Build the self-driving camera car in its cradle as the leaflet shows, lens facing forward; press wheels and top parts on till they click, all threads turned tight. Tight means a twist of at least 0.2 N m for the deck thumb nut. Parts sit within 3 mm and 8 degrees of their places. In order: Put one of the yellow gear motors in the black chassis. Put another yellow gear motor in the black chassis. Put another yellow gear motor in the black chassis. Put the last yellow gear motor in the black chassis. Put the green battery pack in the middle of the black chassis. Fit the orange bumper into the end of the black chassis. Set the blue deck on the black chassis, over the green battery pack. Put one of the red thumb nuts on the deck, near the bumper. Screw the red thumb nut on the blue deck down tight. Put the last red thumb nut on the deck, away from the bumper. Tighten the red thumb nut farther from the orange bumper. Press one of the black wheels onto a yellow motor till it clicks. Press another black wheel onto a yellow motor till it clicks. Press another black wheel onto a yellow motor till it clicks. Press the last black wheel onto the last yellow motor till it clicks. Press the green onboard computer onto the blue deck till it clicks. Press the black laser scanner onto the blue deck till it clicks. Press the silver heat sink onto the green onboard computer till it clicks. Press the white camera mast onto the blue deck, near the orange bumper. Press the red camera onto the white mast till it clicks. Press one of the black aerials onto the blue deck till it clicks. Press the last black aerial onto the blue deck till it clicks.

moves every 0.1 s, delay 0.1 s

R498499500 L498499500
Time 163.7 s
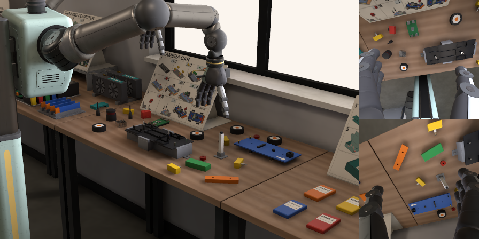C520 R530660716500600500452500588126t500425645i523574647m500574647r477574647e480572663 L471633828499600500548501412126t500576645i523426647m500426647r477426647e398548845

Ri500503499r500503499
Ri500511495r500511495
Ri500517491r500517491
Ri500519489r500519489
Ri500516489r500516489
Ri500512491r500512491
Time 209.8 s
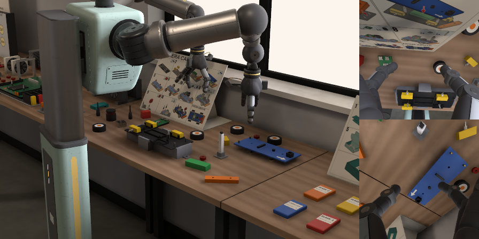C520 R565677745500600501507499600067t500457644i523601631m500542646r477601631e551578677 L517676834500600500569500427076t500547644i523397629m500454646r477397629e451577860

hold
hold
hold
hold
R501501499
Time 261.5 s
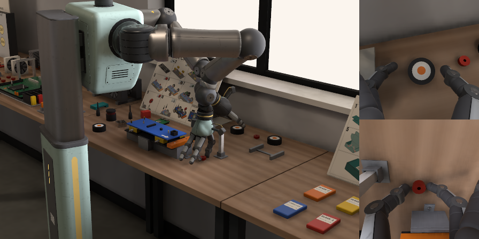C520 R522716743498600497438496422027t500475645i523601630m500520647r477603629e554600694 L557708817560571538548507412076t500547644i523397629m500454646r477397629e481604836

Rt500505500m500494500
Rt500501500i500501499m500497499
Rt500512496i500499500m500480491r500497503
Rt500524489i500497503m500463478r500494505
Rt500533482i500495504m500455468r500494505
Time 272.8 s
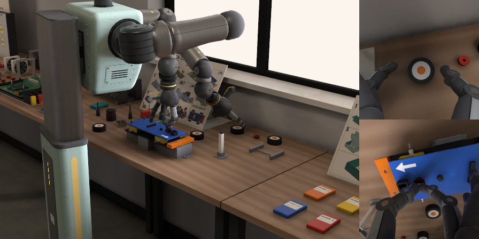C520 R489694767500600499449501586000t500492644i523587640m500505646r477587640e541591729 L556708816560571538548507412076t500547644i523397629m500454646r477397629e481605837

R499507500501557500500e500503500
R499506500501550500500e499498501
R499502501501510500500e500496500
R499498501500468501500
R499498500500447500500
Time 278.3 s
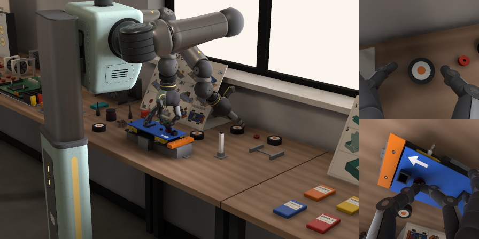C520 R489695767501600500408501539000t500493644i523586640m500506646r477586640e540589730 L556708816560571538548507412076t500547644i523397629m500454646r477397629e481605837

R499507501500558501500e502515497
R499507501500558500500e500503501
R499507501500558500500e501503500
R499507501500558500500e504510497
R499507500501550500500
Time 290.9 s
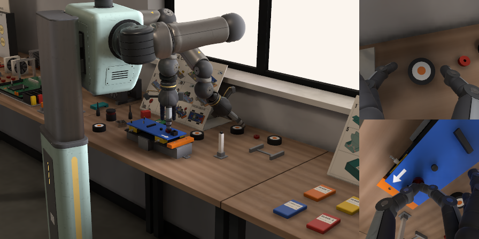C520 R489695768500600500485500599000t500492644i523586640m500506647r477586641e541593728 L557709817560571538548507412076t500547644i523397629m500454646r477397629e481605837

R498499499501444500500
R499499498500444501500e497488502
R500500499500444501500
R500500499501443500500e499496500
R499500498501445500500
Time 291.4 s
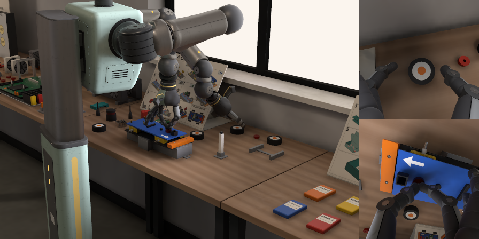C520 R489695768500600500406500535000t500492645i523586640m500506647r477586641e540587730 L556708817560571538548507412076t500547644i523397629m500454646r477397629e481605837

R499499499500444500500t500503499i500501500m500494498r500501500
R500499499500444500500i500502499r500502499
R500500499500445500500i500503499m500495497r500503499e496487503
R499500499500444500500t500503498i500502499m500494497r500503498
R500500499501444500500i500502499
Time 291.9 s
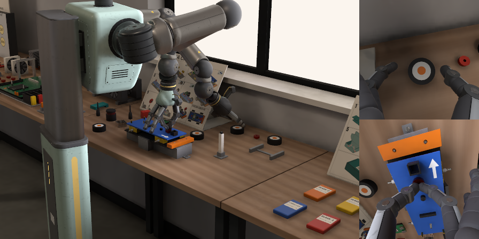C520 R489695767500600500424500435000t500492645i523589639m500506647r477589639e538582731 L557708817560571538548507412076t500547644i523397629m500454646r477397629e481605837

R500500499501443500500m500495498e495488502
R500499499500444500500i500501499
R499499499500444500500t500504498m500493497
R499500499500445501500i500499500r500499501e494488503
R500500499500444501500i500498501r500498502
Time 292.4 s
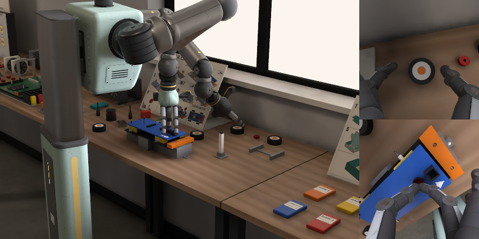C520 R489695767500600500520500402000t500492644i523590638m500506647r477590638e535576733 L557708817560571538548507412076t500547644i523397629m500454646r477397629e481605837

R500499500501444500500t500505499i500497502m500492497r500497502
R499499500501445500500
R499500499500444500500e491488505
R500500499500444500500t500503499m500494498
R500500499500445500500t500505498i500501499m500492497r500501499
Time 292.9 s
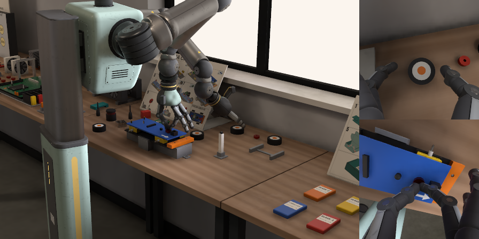C520 R489695767500600500595500470000t500493645i523587640m500506647r477587640e530569736 L557708817560571538548507412076t500547644i523397629m500454646r477397629e481605837

R499501499500444501500
R499503500500448501500i500499500r500499500
R499503500500468500500i500499501r500499501
R499503500500488500500
hold
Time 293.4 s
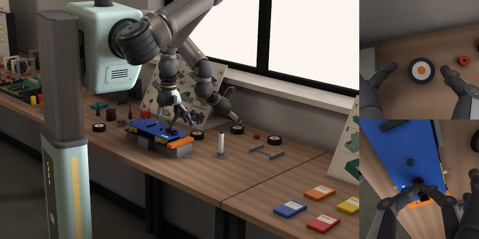C520 R489695768501600499587500549000t500493645i523587640m500506647r477587640e525564738 L556708817560571538548507412076t500547644i523397629m500454646r477397629e481605837

hold
R499506499501525500500
R499509499500548500500
R499509499500556500500m500492497
R499509499500557500500
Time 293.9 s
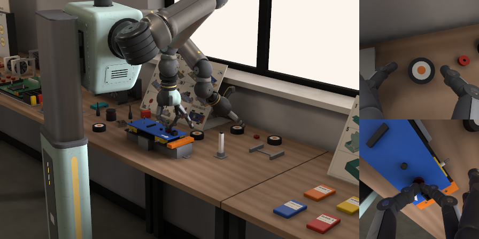C520 R489695767500600500600500507000t500493645i523587641m500506647r477587641e528567737 L556708816560571538548507412076t500547644i523397629m500454646r477397629e481605837

R499509499500557500500
R499509499499558500500
R499509499499557500500
R499509499499558499500e508519499
R499509499499558499500e506519500
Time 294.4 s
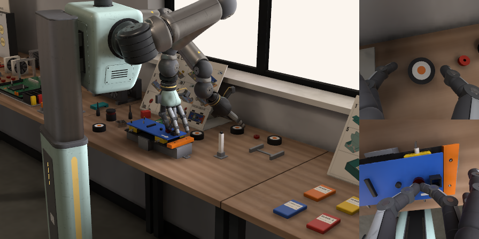C520 R489695767500600500555500416000t500493644i523587641m500507646r477587641e534575734 L556708816560571538548507412076t500547644i523397629m500454646r477397629e481605837

R499509499499557500500e507520498
R499510499500558500500t500504499e508521497
R499510499500557500500e506521498
R499510499499557500500e506521498
R499510499499557501500e506521497
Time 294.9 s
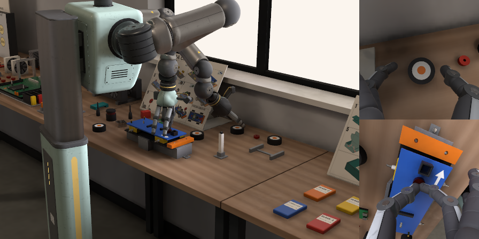C520 R488695767501600501454501411000t500493644i523587641m500507646r477587641e537581732 L556708816560571538548507412076t500547644i523397629m500454646r477397629e481605837

R499510499499558501500
R499510499499558500500
R499510499499558500500
R499510499500558500500e504520497
R499510499500557500500e505519496
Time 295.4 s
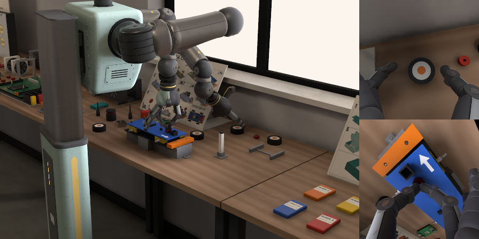C520 R488695768501600500400501497000t500493644i523587641m500507646r477587641e540589730 L556708816560571538548507412076t500547644i523397629m500454646r477397629e481605837

R499510499499558501500e504520496
R500511500499558501500e504519496
R499511499500558500500e500508500 Le501499499
R499511498500557500500e499505501
R499511498500558501500e502512498 Le500502500
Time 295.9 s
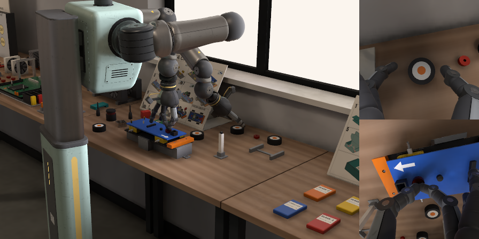C520 R489695768501600500449500586000t500494644i523587641m500506646r477587641e541593729 L556708817560571538548507412076t500547644i523397629m500454646r477397629e481604836

R499511498500558501500
R499511498500554501500
R499511498499534500500
R498511498499514500500
hold
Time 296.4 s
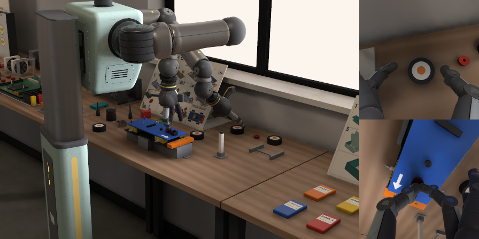C520 R489695768501600500528500596000t500494644i523587641m500506646r477587641e542596728 L557708816560571538548507412076t500547644i523397629m500454646r477397629e481605837

hold
R499502498e499493501
R499495498500498501500t500497500i500504497m500499499r500504497e498480501
R499494498502480500500t500487501i500511492m500510500r500511492e500482498
R498496498504460500500t500481500i500513491m500519500r500513491e502488495
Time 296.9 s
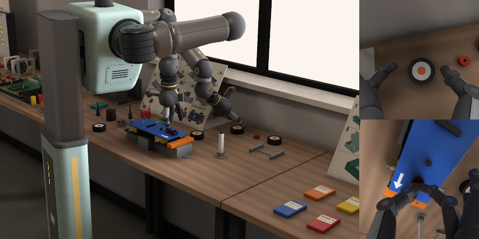C520 R489694768500600500523500597000t500492645i523589639m500507647r477589639e541592728 L557709817560571538548507412076t500547644i523397629m500454646r477397629e481605837

R499499498503450500500t500482500i500512491r500512491e500490497
R499500499501449500500m500512500e503496496
R499499500501448500500t500494500
R500499499500448500500m500502500r500502498
R500500499500449500500i500502498
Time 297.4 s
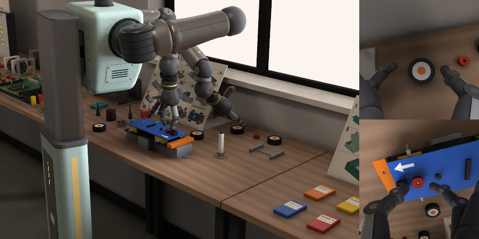C520 R489694768498600503435497576035t500473645i523601631m500526647r477601631e542588727 L557708817560571538548507412076t500547644i523397629m500454646r477397629e481604837

R499500500500449500500
R499500499500448500500
R499500499500449500500e496488504
R499500499500449500500
R499499499500449500500
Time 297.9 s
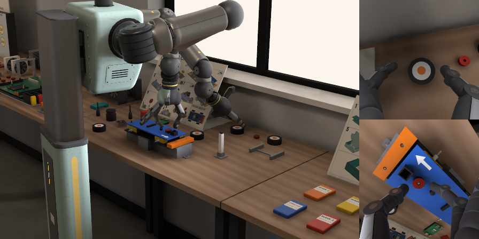C520 R489694767497600499401497489036t500472645i523601631m500526647r477601631e540583729 L557708817560571538548507412076t500547644i523397629m500454646r477397629e481605837

R499499499501448501500e493488505
R499500500501448501500
R500500499500449500500
R500500499500452500500
R499505499500471500500
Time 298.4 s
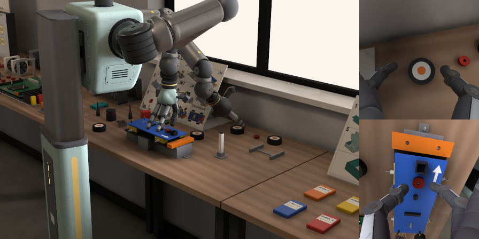C520 R489694767498600497453496412036t500472645i523601631m500526647r477601631e535576733 L557708817560571538548507412076t500547644i523397629m500454646r477397629e481605837

R499510499500490500500e496503506
R499510499e500506503
R500507499e501506501
R500504499
hold
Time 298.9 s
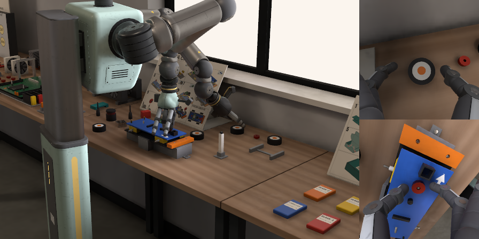C520 R489698767499600496469496405036t500473645i523601631m500526647r477601631e534577735 L557708817560571538548507412076t500547644i523397629m500454646r477397629e481605837

hold
R499500499500499500500t500503500i500502498m500496500r500502498
R499499500500497500500t500505500m500495500
R499499500500498500500m500495500
Rt500505500m500495500
Rt500505500m500495500
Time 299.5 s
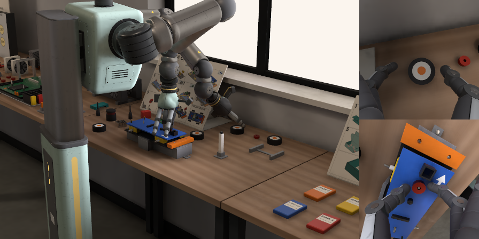C520 R489698767499600496472496404028t500476645i523600631m500522647r477600631e534577736 L557708817560571538548507412076t500547644i523397629m500454646r477397629e481605837

Rt500505500m500495500
Rt500505500m500495500
R499500499500501500500t500506498i500502498m500490496r500502498
Rt500518492i500499500m500472486r500499500
R499500499500501500500t500529484i500496503m500458472r500496503
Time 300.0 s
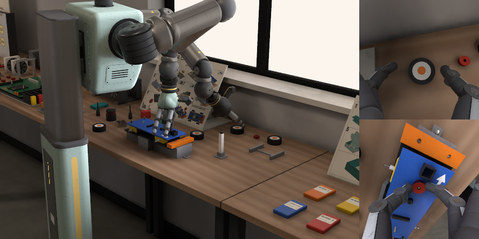C520 R489698767499600496471496404019t500480645i523600632m500517647r477600632e534577736 L556708817560571538548507412076t500547644i523397629m500454646r477397629e481605837

R499499499500510500500t500532482i500494504m500455469r500494504
R499499499500521500500i500495503m500455469r500495503
R499499499500526500500i500498502r500498502
R499498499500527499500i500499500
R499498499500527499500i500501499r500501499
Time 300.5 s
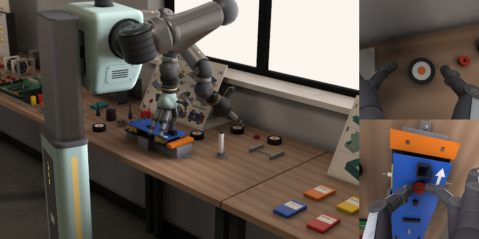C520 R489698767498600497443496418016t500482644i523589640m500516646r477589640e535580734 L557708817560571538548507412076t500547644i523397629m500454646r477397629e481605837

R499499500500527500500i500499501e505505495
R499499500500527500500i500495503r500498501
R499499500500527500500i500496502r500496502
R499499500501527500500i500499501r500495503
R499498500500526499500i500498501r500495503
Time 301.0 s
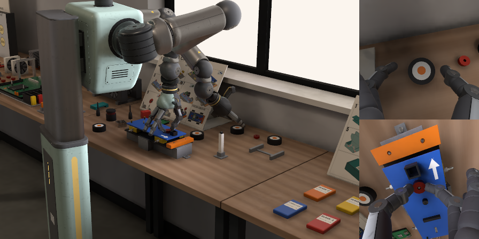C520 R488698767497600498410496456016t500482644i523585642m500516646r477586641e538583732 L556708817560571538548507412076t500547644i523397629m500454646r477397629e481605837

R499498500500517499500
R499499500i500502499
hold
hold
R500498500500502500500t500516493i500501499m500474488
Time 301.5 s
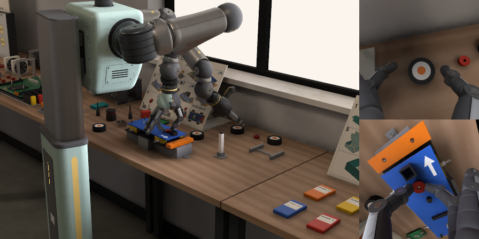C520 R488698767497600499404497473016t500482644i523585642m500516646r477583644e539585731 L557708817560571538548507412076t500547644i523397629m500454646r477397629e481605837

Rt500501500i500495503m500499500
Rt500499500m500499500
Rm500500499
R499499499t500499499m500499499
R499498499i500501499m500500499r500502499
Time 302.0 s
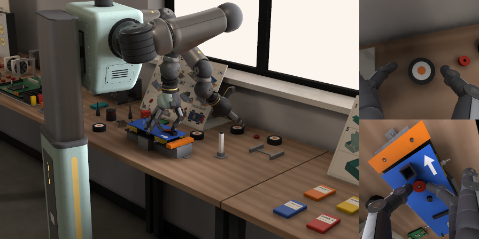C520 R488698768497600499403497475022t500480644i523581645m500519647r477582644e539585731 L556708817560571538548507412076t500547644i523397629m500454646r477397629e481605837

R499491499t500495500i500506496m500504500r500506497
R499484499t500491501i500511493m500508500r500511493
R499480499t500493501i500517488m500507500r500513491e501485494
R499480499i500514491m500504500r500509493e500483494
R499487499i500514489m500501500
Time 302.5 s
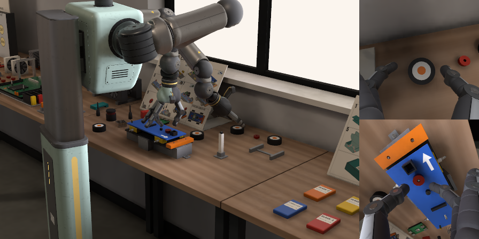C520 R488691768497600499403497475035t500473645i523590640m500526646r477594637e539581729 L556708817560571538548507412076t500547644i523397629m500454646r477397629e481605837

Rr500504497
Rr500504497
R500500499i500504497
Rt500498500m500502500r500504496 L499497499
Rt500496500m500503500r500504496 L500485498
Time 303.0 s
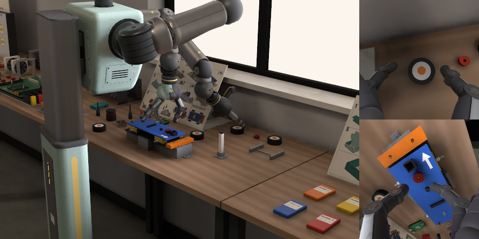C520 R488689768497600499403497475037t500472645i523602630m500527646r477599633e539578729 L557708817560571538548507412076t500547644i523397629m500454646r477397629e481605837

L502472495500499500500
L504467486496496501500
Rt500499500 L503469477490493503500
L495479475485488505500
R501498500500501500500 L486490478482484507500
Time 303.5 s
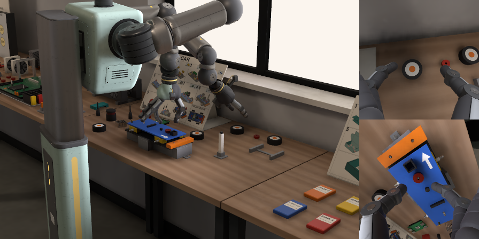C520 R488689767497600499403497475043t500469645i523603629m500529647r477602629e539578729 L558695810555576535554499416076t500547644i523397629m500454646r477397629e482599837

R508494503500505500500 L480493482481482509500e499500502
R518490507500511500500 L477490489481482509500e495494506
R531495511500518499500 L473481499482482509500e491477512
R541502514500523499500 L470472509484482510500e485465516
R547506517500526499500 L471463518488484509500e479463520
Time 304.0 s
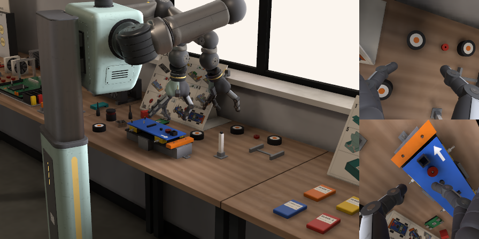C520 R499687771497600499400497495043t500469645i523603629m500529647r477602629e541577724 L545688804532593520580485442076t500547644i523397629m500454646r477397629e479595840

R547511516500527500500 L471462524490487508500e474465521
R547510517500527499500 L473460527492489507500e471461519
R547510516500527499500 L474460528493490507500e470461515
R547510516501527499500 L474461528493490507500e470463511
R548511516501527499500 L473460528493489508500e469468510
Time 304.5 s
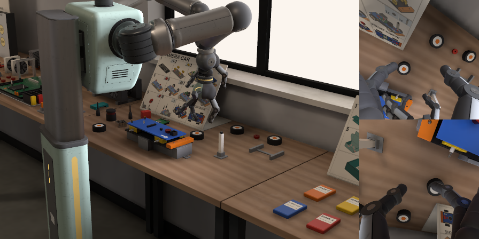C520 R525692781497600500411497545043t500469645i523603629m500529647r477602629e545583719 L530667818516598510593489465076t500547644i523397629m500454646r477397629e465574850

R547510516501527499500 L473460527494489508500e471470506
R547510517500527499500 L474461527494489507500e472470502
R547510517500526499500 L478467523495491506500e478474499
R547510516501526499500 L483475518497493505500e486483498
R546510515501526500500 L491486509498496503500
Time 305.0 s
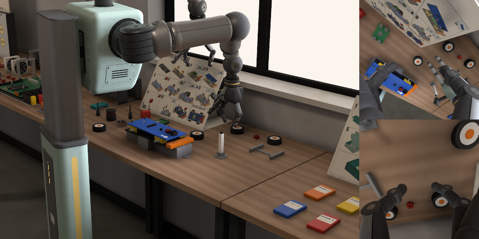C520 R552698791498600501445498584043t500469645i523603629m500529647r477602629e545592723 L517648831502600501599498485076t500547644i523397629m500454646r477397629e448557853

R544511515501525500500
R542512514501523499500 L500499499500500501500
R536513511501520499500e474528536 L499499499
R523514508501514499500e473527532
R511514504501507499500
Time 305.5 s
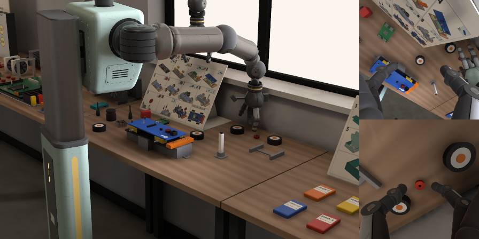C520 R574706799499600503485497599043t500469645i523603629m500529647r477602629e536605737 L515646833500600500599500487076t500547644i523397629m500454646r477397629e446555853

R503509501
hold
hold
hold
hold
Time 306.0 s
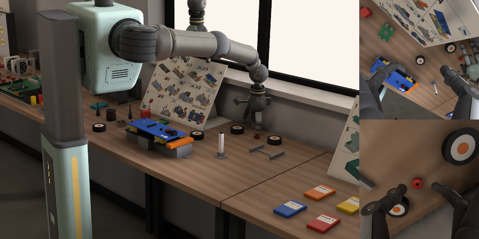C520 R576709800499600503489497599043t500469645i523603629m500529647r477602629e530611742 L515646833500600500599500487076t500547644i523397629m500454646r477397629e445555853

hold
R498498496 L500499498
R497498495 L500499497
hold
hold
hold
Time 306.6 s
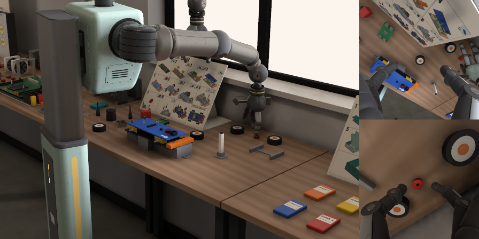C520 R576709800499600503489496599043t500469645i523603629m500529647r477602629e531610741 L515646833500600500599500487076t500547644i523397629m500454646r477397629e446555853

R503506497
R506513497500501500500
R503514498
R500511498500500499500e494511503
R498506497
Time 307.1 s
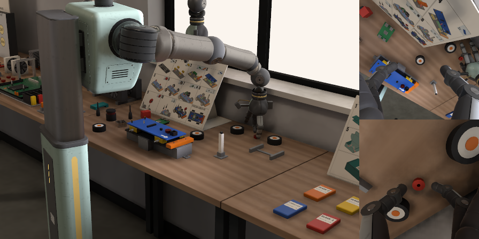C520 R578713800499600503490497599043t500469645i523603629m500529647r477602629e526617745 L515646833500600500599500487076t500547644i523397629m500454646r477397629e446555853

R498501497
hold
hold
Rt500502500m500498500
R498499497t500505500m500495500
hold
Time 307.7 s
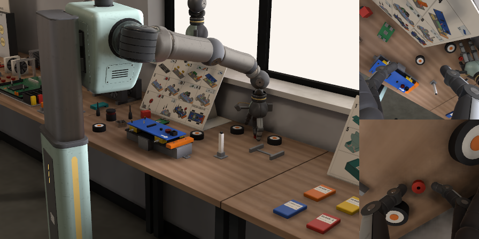C520 R578715800500600503489497599041t500470645i523603629m500529647r477602629e525618745 L515646833500600500599500487076t500547644i523397629m500454646r477397629e446555853

Rt500505500m500495500
Rt500505500m500495500
Rt500505500m500495500
Rt500505500m500495500
Rt500505500m500495500
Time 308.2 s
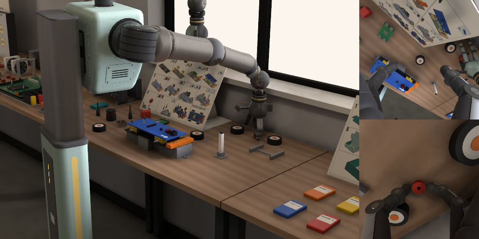C520 R578716800500600503489497599026t500477645i523603629m500521646r477602629e526618745 L515646833500600500599500487076t500547644i523397629m500454646r477397629e446555853

Rt500505500m500495500
Rt500501500m500499500
Rt500512495i500498502m500481492r500497503
Rt500524489i500495504m500464480r500495504
Rt500532482i500494505m500455469r500494505
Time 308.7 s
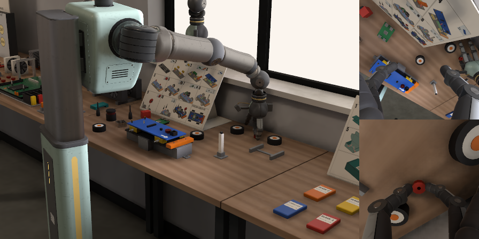C520 R578716800500600503489497599018t500481644i523602630m500517646r477601630e526618745 L515646833500600500599500487076t500547644i523397629m500454646r477397629e446555853

Ri500494505m500457470r500494505
Rt500531483i500494505m500456470r500494505
Ri500494505r500493505
Ri500494504r500493504
R498497497i500496503r500493504
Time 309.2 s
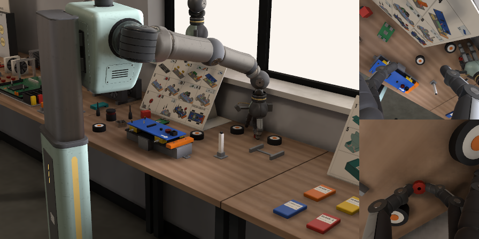C520 R578716800500600503489497599016t500482644i523592638m500516646r477592638e526618745 L515646833500600500599500487076t500547644i523397629m500454646r477397629e446555853

R494487497i500497502r500493504
R487478496i500497502r500493504
R475476495500498500500i500499501r500493504
R466479496500497501500i500499501r500494503
R459482497501497501500
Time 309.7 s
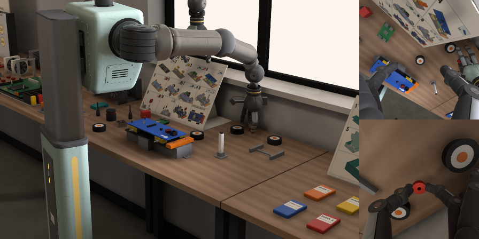C520 R571708799500600503488497599016t500482644i523589640m500516646r477581644e534608738 L515646833500600500599500487076t500547644i523397629m500454646r477397629e446555853

R451486497501497501500i500500499r500497501
R447489497500497501500
R447491497500496501500t500530484i500499500
R446491497500496501500i500494503
R447490497500497500500
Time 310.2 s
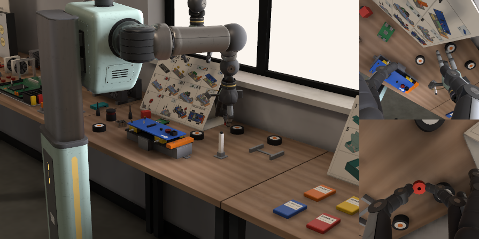C520 R545701798500600504482496598016t500482644i523587641m500516646r477577645e543602726 L515646833500600500599500487076t500547644i523397629m500454646r477397629e446555853

R447491497500497500500i500494503
R447491498501496501500i500495502e496492507
R447491497501496501500e495490511
R448490497500497501500
R448490497500497501500
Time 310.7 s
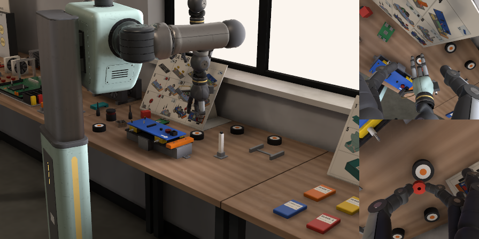C520 R516696797499600506475494597016t500482644i523578645m500516646r477577645e542599728 L515646833500600500599500487076t500547644i523397629m500454646r477397629e446555853

R449491497500497500500e488489519
R447491497500496500500e483485523
R448491497500496501500e482492522
R448491497501497501500
R449491497501497501500
